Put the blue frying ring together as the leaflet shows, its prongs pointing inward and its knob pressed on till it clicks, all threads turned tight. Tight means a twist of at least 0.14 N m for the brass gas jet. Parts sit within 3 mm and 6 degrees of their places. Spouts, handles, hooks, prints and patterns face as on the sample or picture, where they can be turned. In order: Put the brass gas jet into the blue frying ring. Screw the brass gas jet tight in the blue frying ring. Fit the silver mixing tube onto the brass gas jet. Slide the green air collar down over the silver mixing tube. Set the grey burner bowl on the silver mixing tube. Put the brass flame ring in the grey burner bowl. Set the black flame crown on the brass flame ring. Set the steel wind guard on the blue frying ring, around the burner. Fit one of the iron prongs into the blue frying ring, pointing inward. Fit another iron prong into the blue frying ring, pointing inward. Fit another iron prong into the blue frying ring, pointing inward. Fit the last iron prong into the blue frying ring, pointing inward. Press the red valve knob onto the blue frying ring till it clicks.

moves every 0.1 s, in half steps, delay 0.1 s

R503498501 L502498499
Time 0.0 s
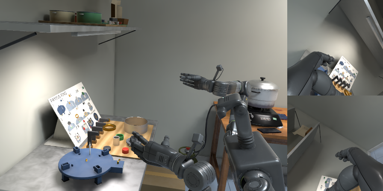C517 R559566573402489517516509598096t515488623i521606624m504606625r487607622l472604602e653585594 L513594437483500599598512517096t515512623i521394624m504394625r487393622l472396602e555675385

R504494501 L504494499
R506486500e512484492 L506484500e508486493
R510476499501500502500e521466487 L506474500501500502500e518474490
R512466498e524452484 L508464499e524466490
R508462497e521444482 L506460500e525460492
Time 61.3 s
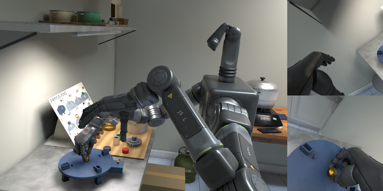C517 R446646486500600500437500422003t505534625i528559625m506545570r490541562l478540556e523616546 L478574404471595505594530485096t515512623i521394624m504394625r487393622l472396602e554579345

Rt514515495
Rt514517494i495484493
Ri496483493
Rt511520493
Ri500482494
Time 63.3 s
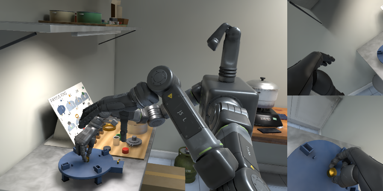C517 R446646485500600500437500422004t505532625i527559626m506545570r490541562l478540556e523616546 L478574404471595505594530485096t515512623i521394624m504394625r487393622l472396602e554579345

Rt515517494i494485493
Ri494484493
Rt515518494
Ri499483494
Rt510516495i501485495
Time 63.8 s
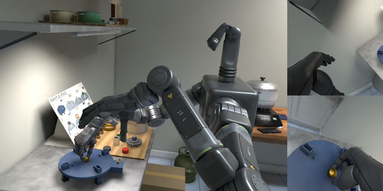C517 R446646485500600500437500422008t507530624i517562625m506545570r490541562l478540556e523616546 L478574404471595505594530485096t515512623i521394624m504394625r487393622l472396602e554579345

Rt510506498i500495498
Rt510496500i498505500
Rt510495501i498506500
Rt505496500
hold
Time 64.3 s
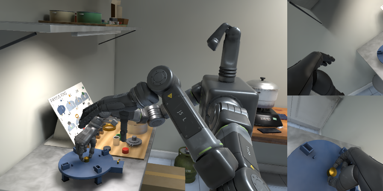C517 R446646486500600500437500422015t517526624i515567625m506545570r490541562l478540556e523616546 L479574404471595505594530485096t515512623i521394624m504394625r487393622l472396602e554579345

Rt499499500
Rt499500500
Rm500500501
Rt498501500m500500502r500500502l500500502
hold
Rt499502500i500497500m500499504r500499503l501499503
Rt500504500i500495500
Rt500504500
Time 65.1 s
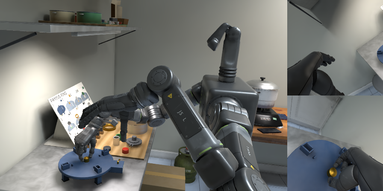C517 R446646485500600500437500422015t515526624i515567625m507544573r490541565l479540559e523616546 L479574404471595505594530485096t515512623i521394624m504394625r487393622l472396602e554579345

Rt500504500i501495500
Rt500501500i500498500
Rt501507498i501492498m500500498r500500499l500500499
Rt501514496i502486495m500500497r500500497l500500497
Rt502517495i503483494m500500497
Rm500500497r500500497l501500497
Rt502517495m500500497r500500497
Rm500500497l501501498
R503498501m500500497r499500497l500500498
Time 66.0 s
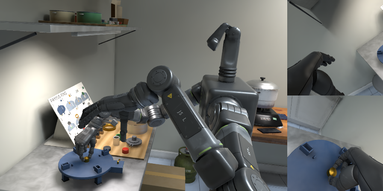C517 R446646485500600500437500422010t515529624i515563625m507544569r491540561l479540555e523616546 L478574404471595505594530485096t515512623i521394624m504394625r487393622l472396602e554579345

hold
Rm500500497r500501497l500500498
hold
Rm500500497r500501498l500501498
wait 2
Rm500501498r500501499l500501499
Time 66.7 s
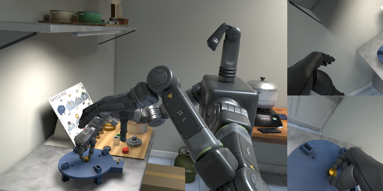C517 R446646485500600500437500422010t515529624i515563625m507544564r490541557l478541551e523616546 L478574404471595505594530485096t515512623i521394624m504394625r487393622l472396602e554579345

hold
hold
Rr499502500
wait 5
R504498501
hold
hold
Rt502519494i503482494
Rt501508498i501493498m500500501r500500501l500500501
Rt500495500i500505500m500500502r500499502l500499502
Rt498495500i502504500m500500503r500499502
Rt493498500i507502500r500499502l501499502
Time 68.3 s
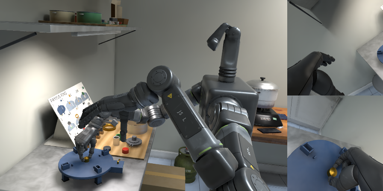C517 R446646485500600500437500422014t515527624i515566625m507545564r490543558l478541552e523616546 L478574404471595505594530485096t515512623i521394624m504394625r487393622l472396602e554579345

Rt487503500i512497500m500499502r500500502
R501498502t486507500i513494500m500499502r500500502
Rt492508500i508493500l500500501
Rt502511499i500490498m500500502r500500501l500500501
Rt510515499i493485496r500500501
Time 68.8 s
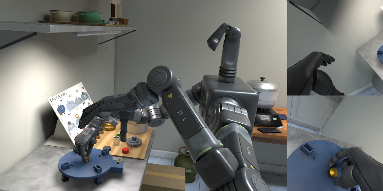C517 R446647485500600500437500422005t499532624i531561625m507544567r490542560l478540554e523616546 L478574404471595505594530485096t515512623i521394624m504394625r487393622l472396602e554579345

Rt513516497i491483494
Rt515511499i493488496r500500501l501500501
Rt515511498i494488495
Rt515511497
Rt516513496i494487494
Rt516513495i493487493m500500501
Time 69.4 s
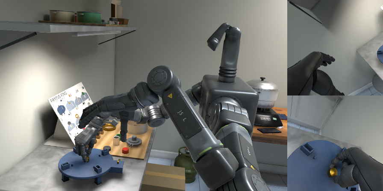C517 R446647485500600500437500422002t502534624i526558625m507544568r490542562l479540555e523616546 L479574404471595505594530485096t515512623i521394624m504394625r487393622l472396602e554579345

Rt517514495
Rt518515495i496485494
Ri497485494
Rt518517495
Rt514513497i499488496
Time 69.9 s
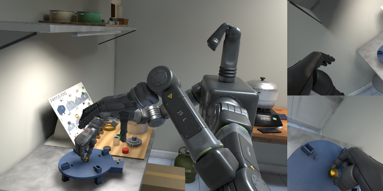C517 R446647485500600500438500422005t503532623i519560625m507544569r490542562l479540555e523616546 L479574404471595505594530485096t515512623i521394624m504394625r487393622l472396602e554579345

R500494506500502500500t513503500i499497499
Rt512494501i498506500
Rt510493501i498506500
Ri499504500
Rt501498500
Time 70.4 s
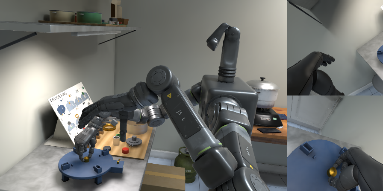C517 R446646486500600500437500422014t515526624i515567625m507544569r490542562l479540555e523616546 L478574404471595505594530485096t515512623i521394624m504394625r487393622l472396602e554579345

Rt499499500i501500500
Rt500501500i500499500
Rt499500500i500501500m500500502r500500501
R501498502m499499504r500500502l500500502
Rt499500500
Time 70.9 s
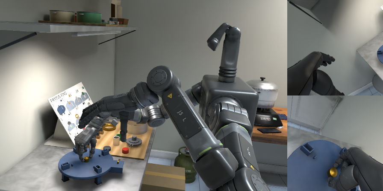C517 R446646485500600500437500422016t516525624i515568625m507544569r490542562l479540556e523616546 L478574404471595505594530485096t515512623i521394624m504394625r487393622l472396602e554579345

R503494501t500496500i500504500m500500503
R503482501t500494500i500506500m500500502r500499501l500500502
R501470502
R501466502r500499501
R501470502r500499501l500499501
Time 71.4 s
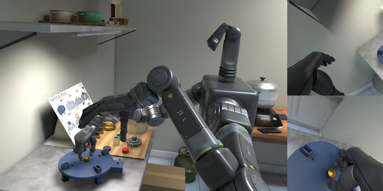C517 R446643485500600500437500422024t515520624i515574625m506543574r490542564l478540559e522615546 L478574404471595505594530485096t515512623i521394624m504394625r487393622l472396602e554579345

R503480501
R503492501r500499501
Rl501500500
hold
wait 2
Rt500498501i500503501m500500502
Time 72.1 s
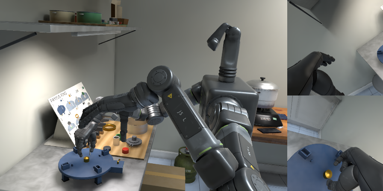C517 R446640485500600500437500422025t515519624i515575625m506543574r490540566l479539560e521613547 L478574404471595505594530485096t515512623i521394624m504394625r487393622l472396602e554579345

Rt500490502i501512502m499501515
Rt500480501i504521501m498519538
Rt500475499i507524498m499549546
Rt500480497i506517497m499559531
Ri505509498m502539510
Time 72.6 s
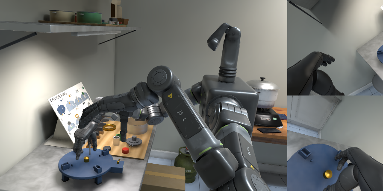C517 R446640485500600500437500422078t515495625i521601626m504576622r490540566l479539560e521613547 L478574404471595505594530485096t515512623i521394624m504394625r487393622l472396602e554579345

Ri502503499m502519500
hold
Rt500499500
hold
hold
R503494501i500497501m500499500
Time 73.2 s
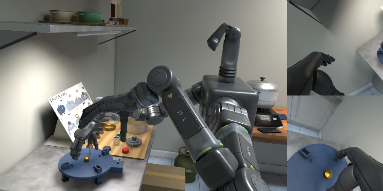C517 R446640485500600500437500422096t515488623i524606624m506606625r490540566l479539560e521613547 L478574404471595505594530485096t515512623i521394624m504394625r487393622l472396602e554579345

R503482503499500504500t500506501i500491501m500493500
R505466509501498508500t500511501i500486501m500488500
R514452527503496514500t500512501i500488500m500488500
R524444544505496520500t500513500i500489500m500488500
R535456568507496525500t500512500i500489500m500488500
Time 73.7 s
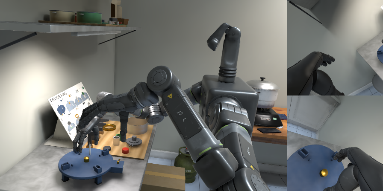C517 R448632489492600501439496421077t515500624i523590625m506593625r490540566l479539560e522613550 L478574404471595505594530485096t515512623i521394624m504394625r487393622l472396602e554579345

R544476586508496529500t500512500i500496500m500489500
R547494596510494528500t500505500i500496500m500495500
R544504595509494526500t500499500i501500500m500500501
R544512593512494521500t500503500i500496500m500498500
R543518591512494515500t500501500i500498500m500498500
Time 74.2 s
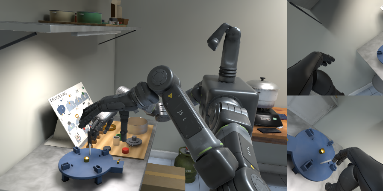C517 R458628512467594508444488418057t515510624i524582626m506583626r490540566l479539560e536619572 L479574404470595505594530485096t515512623i521394624m504394625r487393622l472396602e554579345

R540524590512494509500t500504500m500497499
R539528592512494504500t500501500m500499500
R539530590513494500500
R535534587511496496500m500501500
R531542574509496495500
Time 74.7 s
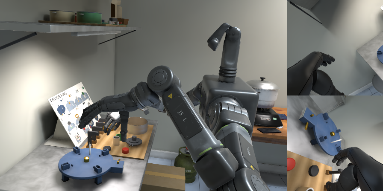C517 R468635537461590517450494414051t515513624i524580626m506580625r490540566l479539560e555619591 L479574404470595505594530485096t515512623i521394624m504394625r487393622l472396602e554580345

R525546559507496495500
R515542537505498496500
R507534519
R502520506
hold
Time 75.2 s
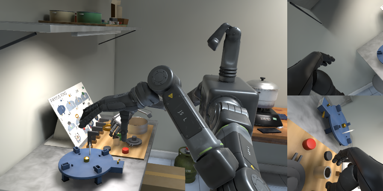C517 R473646548463591520452500413052t515513624i524580626m506581625r490540566l479539560e566617597 L479574404470595505594530485096t515512623i521394624m504394625r487393622l472396602e554580345

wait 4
R498498501
hold
hold
hold
R500506500t500505500i500495500m500495500
R500514500
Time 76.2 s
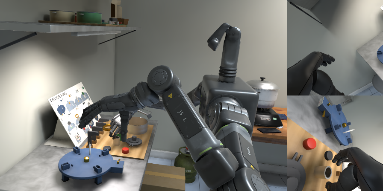C517 R473646548463591520451500413052t515513624i524580626m506581625r490540566l479539560e566617597 L479574404470595505594530485096t515512623i521394624m504394625r487393622l472396602e554580345

R501520502t500505500i500495500m500495500
R501522502t500504500i500494500m500495500
R501522502t500504500i500494500m500495500
R501518502t500504500i500494500m500495500
Rt500504500i500494500m500495500
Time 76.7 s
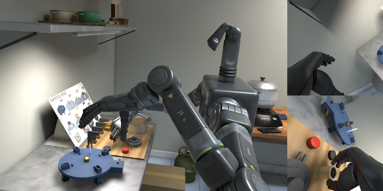C517 R473651548463591520451500413037t515520625i524571626m506572625r490540566l479539560e567619596 L479574404470595505594530485096t515512623i521394624m504394625r487393622l472396602e554580345

R500502500t499500500i500494500m500495500
Ri500499499m500495500
Rt500505499i500497499m500499500
Rt502514498i499495499m500499499r500500498l500500498
Rt502519496i499492498m500496498r500500497
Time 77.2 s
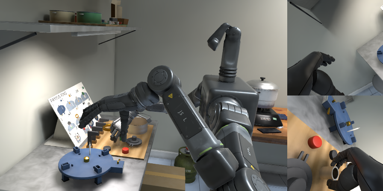C517 R473652548463591520451500413032t514520625i524567625m506567625r490540566l479539560e567619596 L479574404470595505594530485096t515512623i521394624m504394625r487393622l472396602e554580345

Rm500494498r500500497l501500497
Ri499490497m500493497r500500497
R501496502i498489497m500492497r500500497l501501497
R501482502t503517496r500500497
R497462499500498500500
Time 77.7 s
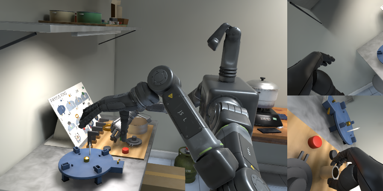C517 R473652548463591520451500413029t514523624i524567625m506567625r490540561l479539556e567619596 L479574404470595505594530485096t515512623i521394624m504394625r487393622l472396602e554580345

R493442487r500501497l500500498
R487428471500498500500
R479426448500496500500
R471432432500494500500t501517496i499490498r500501498l500501498
R465438419500494500500t501518496i499489498
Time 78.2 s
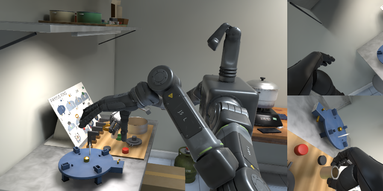C517 R470637542463591520453500412029t516523624i524567625m506567625r490541558l479540553e558616595 L479574404470595505594530485096t515512623i521394624m504394625r487393622l472396602e554580345

R463444415500494500500
R465450413500494500500i498489497r499501499l500501499
R465452413500494500500t502519495
R465454413498492501500
R464458411498492501500
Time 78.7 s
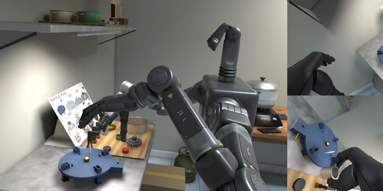C517 R460623518462591518459501409028t515523625i524566626m506567625r490542556l478542551e537613580 L479574404471595505594530485096t515512623i521394624m504394625r487393622l472396602e554580345

R463468409501492502500
R463480407501492502500
R465508413498494501500
R468536422498494501500
R479560446
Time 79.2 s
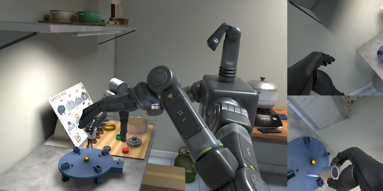C517 R450618493461591515465500406028t515523624i524566626m506567625r490542556l478542551e522607560 L478574404471595505594530485096t515512623i521394624m504394625r487393622l472396602e554580345

R489570470499496503500
R497562491
R500542500
R503520501
R503506501
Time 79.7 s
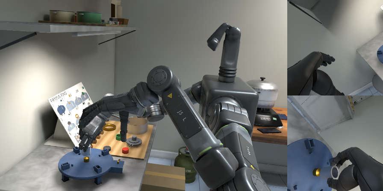C517 R446633485460591513468500405028t515523624i524566626m506567625r490542556l478542551e523613554 L479574404471595505594530485096t515512623i521394624m504394625r487393622l472396602e554579345

hold
hold
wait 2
R503498503
R504498505
Rt503519496r500501500
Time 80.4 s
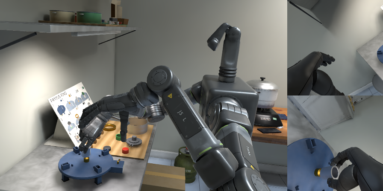C517 R447634485460591513468500405028t515523624i524566626m506567625r490542556l478542551e523613554 L479574404471595505594530485096t515512623i521394624m504394625r487393622l472396602e554579345

hold
hold
R500498500499500496500
R498498501496500489500
R499498503492500484500
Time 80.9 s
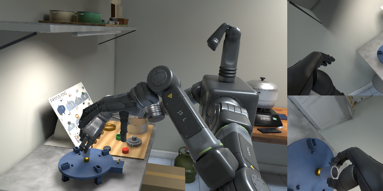C517 R447634485461591513468500405028t516523625i524567626m506567625r490543556l478542551e523613554 L479574404471595505594530485096t515512623i521394624m504394625r487393622l472396602e554579345

R497500503491500482500
R499502503493500487500
R501504502
R503508501
R503508501500500500500
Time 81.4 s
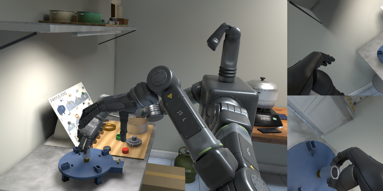C517 R446635485472596508468498405028t516523625i524567626m506567625r490543556l478542551e522612552 L478574404471595505594530485096t515512623i521394624m504394625r487393622l472396602e554579345

R501508502
R501508502
R503508501
R503508503
R501506504
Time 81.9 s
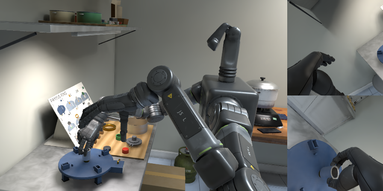C517 R446638485472596508468499405028t516523625i524567626m506567625r490543556l478542551e522613552 L478574404471595505594530485096t515512623i521394624m504394625r487393622l472396602e554579345

R501506502
R503508501
R503508501
R501506502
hold
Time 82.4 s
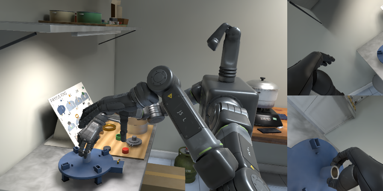C517 R446641485472596508468498405028t516523625i524567626m506567625r490543556l478542551e523614552 L478574404471595505594530485096t515512623i521394624m504394625r487393622l472396602e554579345

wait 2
Rt501510498i499494498m500497499
Rt499500500i500499500m500499500
Rt500499500i500501500m500501500
Rt500499500i500502500m500502500
Rt501499500i500502500m500502500
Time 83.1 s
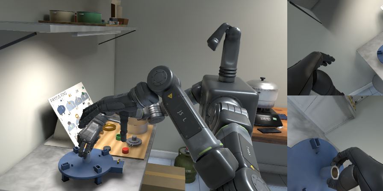C517 R446641485472596508468499405031t515521625i524568626m506568625r490543556l478542551e523614552 L479574404471595505594530485096t515512623i521394624m504394625r487393622l472396602e554579345

Rt501498500i500503500m500503500
Rt500493499i500509499m500508500r500499504l500499503
R503498501t500489499i499514499m500513500
Rt499489499i499514499m500513500r500498507l501498506
Rt500493500r500500504l501499503
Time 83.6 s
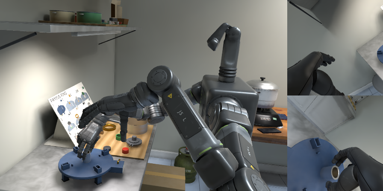C517 R446641485472596508468499405053t515512624i524580625m507580625r490542559l478541553e523614552 L478574404471595505594530485096t515512623i521394624m504394625r487393622l472396602e554579345

Ri500503500m500504500r500501503
Rr500500502l500500502
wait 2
R501488502r500499501l500500501
R501474504
R506454511r500499501l501500501
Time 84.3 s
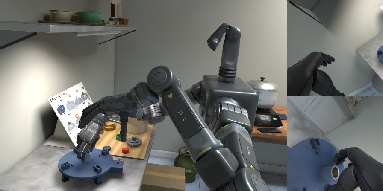C517 R446641485472596508468499405063t515507624i524586625m507586625r490541565l478540558e523614552 L478574404471595505594530485096t515512623i521394624m504394625r487393622l472396602e554579345

R511440526499500504500
R519440548500500506500r500500501
R529458575500500506500l500499501
R535478592501500508500
R539496597501500508500
